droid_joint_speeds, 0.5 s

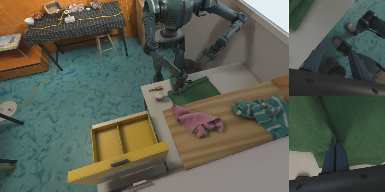R joints 79 18 -113 61 93 -62 -55, 549 -139 785, 0 -1 -100, 99 17 0, 2. L joints 62 55 -79 116 85 -74 -1, 365 160 883, -11 -30 -95, -84 -48 24, 50. Torso joints 422. Base. Camera 1032 -532 1730, -49 11 -86, 27 96 -3

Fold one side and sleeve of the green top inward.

[-0.03, -0.06, 0.03, -0.15, 0.03, -0.02, -0.10, 1.00, 0.00, 0.00, 0.00, 0.00, 0.00, 0.00, 0.00, 0.54, 0.000, -0.023, 0.000, 0.001]
